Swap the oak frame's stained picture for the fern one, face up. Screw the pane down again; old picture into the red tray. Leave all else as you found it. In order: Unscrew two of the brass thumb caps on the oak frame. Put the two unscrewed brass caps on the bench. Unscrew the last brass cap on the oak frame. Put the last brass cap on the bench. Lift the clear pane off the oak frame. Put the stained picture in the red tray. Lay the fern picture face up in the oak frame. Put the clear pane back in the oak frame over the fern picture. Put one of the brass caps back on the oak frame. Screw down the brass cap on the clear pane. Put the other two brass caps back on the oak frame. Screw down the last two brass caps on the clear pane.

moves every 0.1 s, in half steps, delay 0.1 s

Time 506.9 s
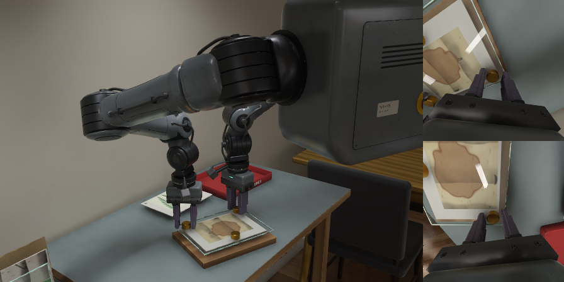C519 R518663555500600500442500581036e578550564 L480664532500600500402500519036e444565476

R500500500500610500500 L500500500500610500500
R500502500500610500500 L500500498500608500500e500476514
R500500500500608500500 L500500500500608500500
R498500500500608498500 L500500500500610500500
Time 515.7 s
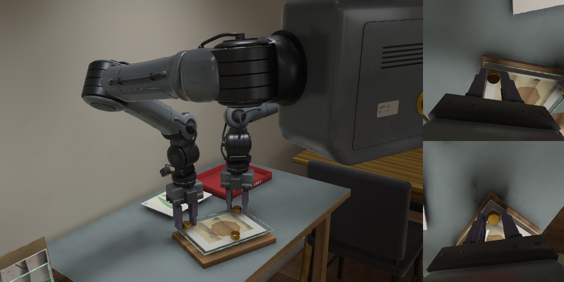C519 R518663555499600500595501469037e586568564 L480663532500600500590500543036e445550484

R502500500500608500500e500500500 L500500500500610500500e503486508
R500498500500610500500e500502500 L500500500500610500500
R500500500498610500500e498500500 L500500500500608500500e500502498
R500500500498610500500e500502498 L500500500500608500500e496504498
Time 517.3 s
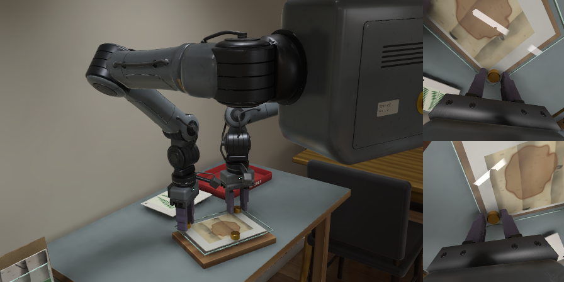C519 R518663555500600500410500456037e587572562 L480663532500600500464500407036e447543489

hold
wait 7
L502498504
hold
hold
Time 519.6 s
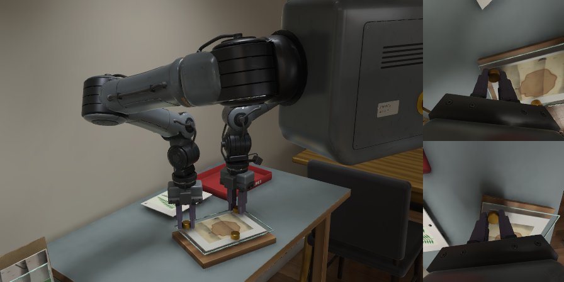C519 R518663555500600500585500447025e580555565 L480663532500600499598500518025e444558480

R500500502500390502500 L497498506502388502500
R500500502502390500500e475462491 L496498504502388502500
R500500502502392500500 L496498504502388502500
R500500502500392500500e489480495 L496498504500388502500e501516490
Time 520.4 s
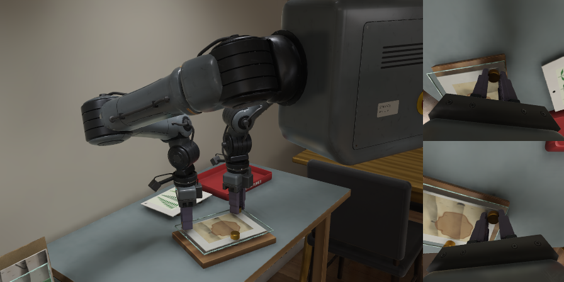C519 R518663555500600500544500590025e574545563 L481663533500600500472500596025e445568475

R498498500500390500500e500496500 L496498500500388500500e500502498
R498498500500390500500e500496500 L496498500500390500500e500498502
R498498500500390500500e500496500 L496498498500392500500e500498500
R498498500500390500500e502500502 L498498498500392500500e498492502
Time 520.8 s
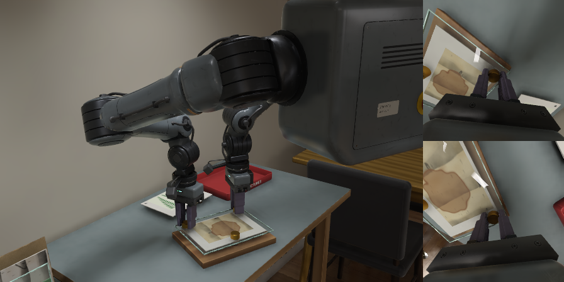C519 R518663555500600500463500593025e574545563 L481663533500600500410500543025e445568475

R500500500500390500500e502502502 L498498498500390500500
R500500500498392500500e500496500 L498498498500390500500e502504502
R500498500500392500500 L500498500500390500500e500500500
R500498500500398500500 L500498500500398500500
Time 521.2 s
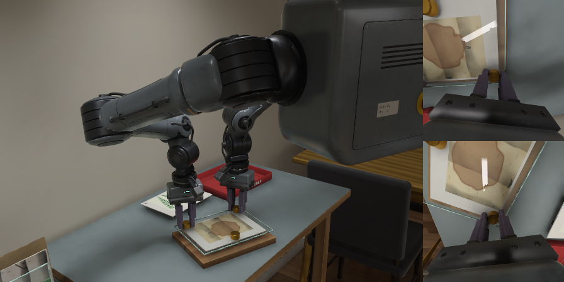C519 R518663555500600500407500536025e574544563 L480663533500600500407500462025e445568475

R502494500500436500500 L500494500500438500500
R502490500500478500500 L500490500500478500500
L500490502
hold
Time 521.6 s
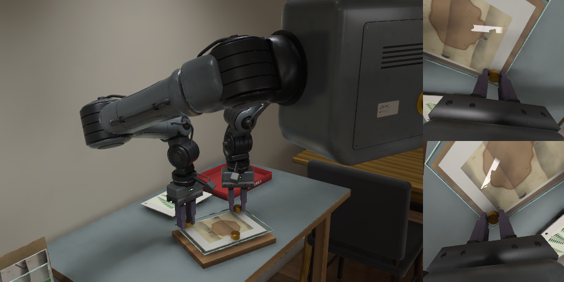C519 R518662555499600500400499497025e571540562 L480662532500600501429500430025e445569474

hold
hold
R498500502500500498511 L500500500498500500511
R498502502 L500502500
R498504502 L500502500
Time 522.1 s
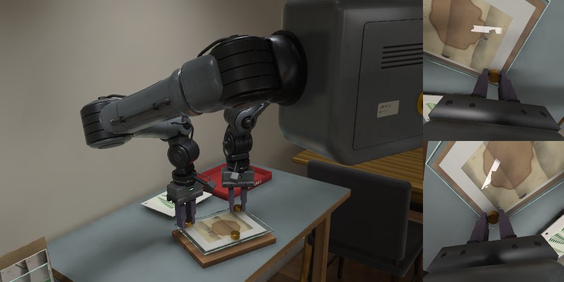C519 R518662555500600500400500497025e571540562 L480662533500600500429500430025e445569474

R498504500500508500500 L500504500500508500500
R500502500500546500500 L500502500500548500500
R500502500500588500500 L500500500500588500500e497482508
R500502500500606500500 L500500500500606500500
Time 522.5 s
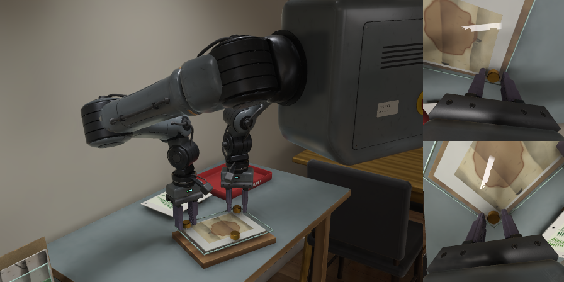C519 R518663555500600500402500522036e572541562 L480663533500600500414500450036e445569474

R500500500500608500500 L500500500500608500500
R500500500500608500500 L500500500500608500500e498474514
R500500500500610498500 L500500500500610500500
R500500500500610498500 L500498500500610500500
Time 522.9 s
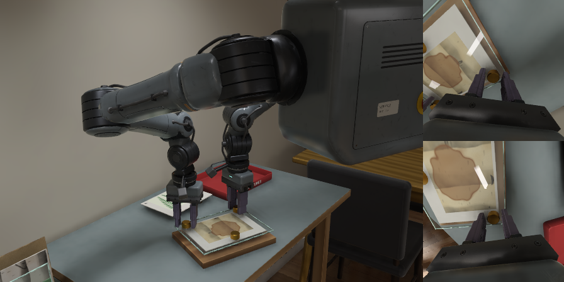C519 R518663555499600500450500587036e577549564 L480663533500600500404500529036e444564477

R500500500500608500500 L500500498500610500500
R502500500500608500500 L500500500500608500500e500474514
R500500500500610500500 L500500500500608500500
R500500498500610500500 L500498500500610500500
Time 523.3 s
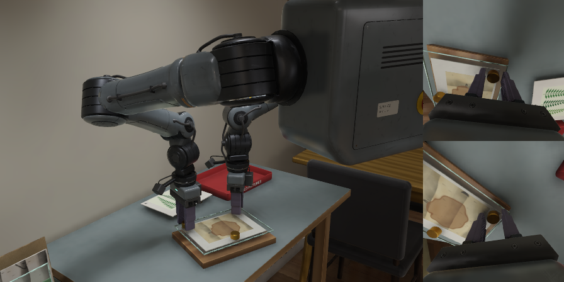C519 R518663555500600500531501595036e582557565 L480663533500600500458500591036e444558479

R500500500500608500500 L500500500500610500500
R500500500500608498500 L500500500500610500500e504470518
R500500500500610500500 L500500500500608500500
R498500498500610500500e507522495 L500500500500608500500
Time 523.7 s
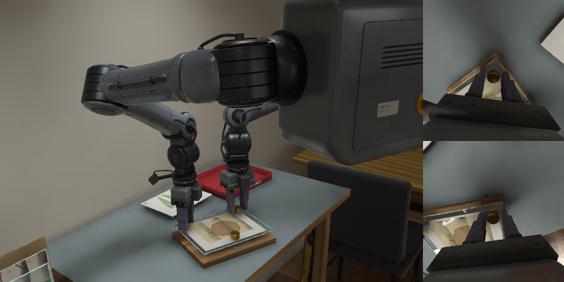C519 R518663555500600500591500541036e585564564 L480663533500600500539500592036e444553483

R500502500500608500500e502508498 L502500500500610500500
R500500500500608500500e498502498 L500498500500610500500
R500500500500610500500e500502498 L498500500500610500500e503488508
R500500500500610500500e498498500 L500500500500610500500
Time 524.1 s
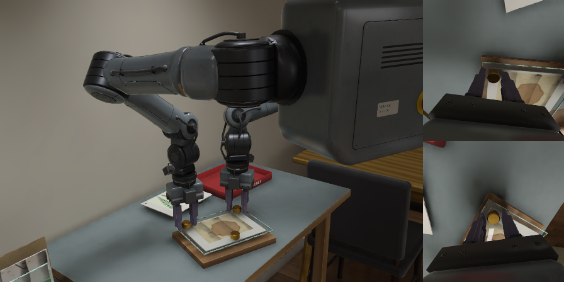C519 R518663555499600500591501460036e586567564 L480663533500600500595500532036e446547486

R502500500500608500500e498500500 L500500498500608500500e500498500
R500498500500608500500e500500500 L500498502500608500500e498502498
R500500500498610500500e498498500 L500502500500608500500e500502498
R500500500498610500500e500502498 L500500500500610500500e498502500
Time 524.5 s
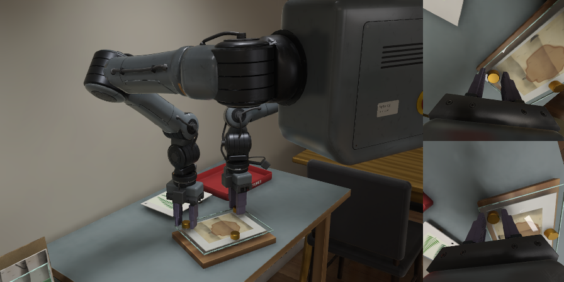C519 R518663555499600500532500405036e586567564 L480663533500600500588500452036e446546487

R500500502500610500500e498500500 L498500500500610500500e500498500
R500500500500610500500e500502500 L498500500500610500500e498502498
R500500498500608500500e500502500 L500500500500608500500
R500500500498608500500 L500500500500608500500
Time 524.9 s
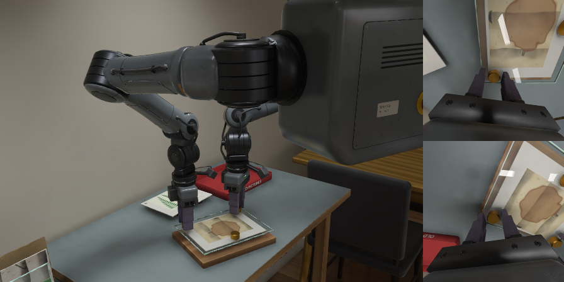C519 R518663555499600500450500413036e586568564 L480663533500600500523500403036e446546487

R500500500498602500500 L500500502500602500500
R502500500500564500500 L502500500500564500500
R500500500
R498500500500502500500
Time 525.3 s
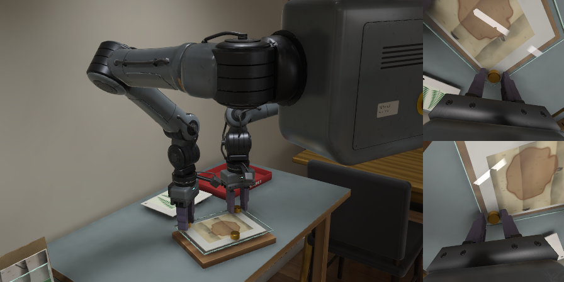C519 R518663555499600500410499456036e587571563 L480663533500600500465500406036e448542489

R498500500500500500464 L498498502500500500464
hold
L500500500
hold
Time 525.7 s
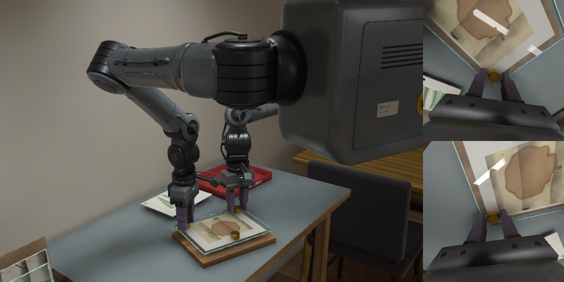C519 R518663555499600500410500456027e587571563 L480663533500600500464500407036e448542489

hold
hold
hold
hold
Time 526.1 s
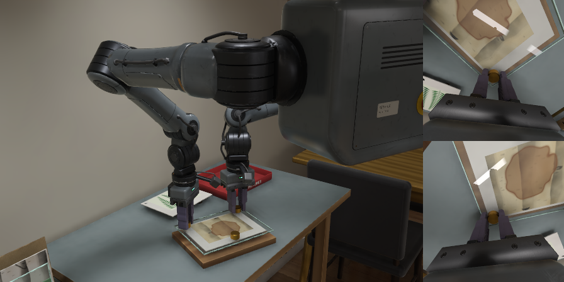C519 R518663555499600500410500456025e587571563 L480663533500600500465500406025e448542489

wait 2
R500500500500454500500e493482505 L500500500500454500500
R500500500500408500500 L500500500500408500500
R500500500500392500500 L500500502500392500500
R500500500500390500500 L500500502500390500500
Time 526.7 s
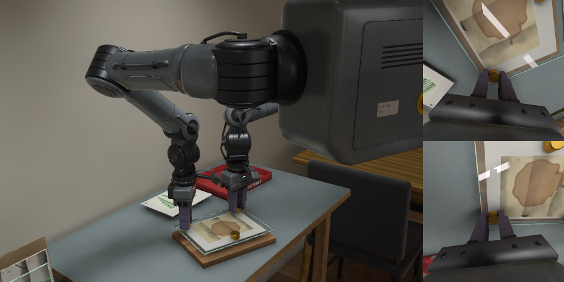C519 R518663555499600500431500428025e586568563 L480663532499600500498500400025e447545488

R500500500500390500500e487466506 L500500502500390500500
R500500500500392500500 L500500502502390500500
R500500500500392500500 L500500502502390500500
R500500500502390500500 L500500502502390500500
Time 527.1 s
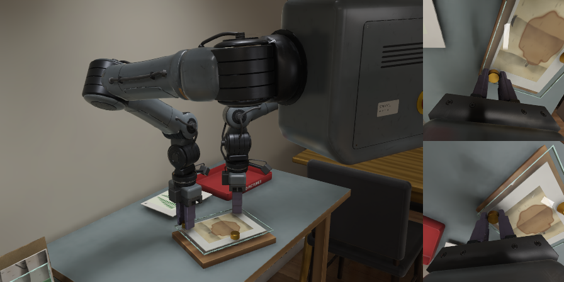C519 R518663555500600500507500400025e583561565 L480663532499600500573500432025e445551484

R500500500502390500500e486464502 L500500502502392500500
R500500500500390500500 L500500502500392500500
R500500500500392500500 L500500502500390500500
R500500500500392500500e481462496 L498500502500390500500e499518488
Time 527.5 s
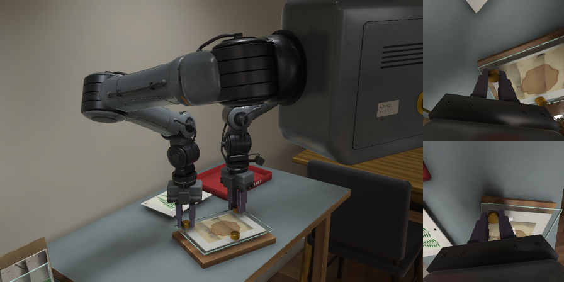C519 R518663555500600500579500439025e580554565 L480663532500600500600500508025e444557480

R500500502500390500500 L498498502502392500500
R500500502500390500500 L498498502502390502500
R500500500500392500500 L498500502500390502500
R500498502500392500500e489480495 L498500502500390500500
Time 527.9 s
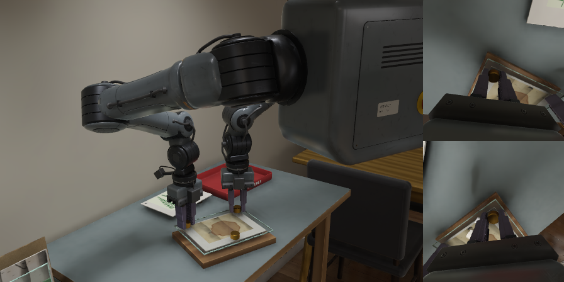C519 R518663555500600500599500517025e575547564 L480663532500600500561500580025e444562477

R500498502500390500500e498498500 L498500502500392500500
R500500500500390500500e504502502 L498498500500392500500
R500500500500392500500e500500500 L498498500500390502500e501510494
R498498500500392500500e498496498 L498500500500390502500e500498502
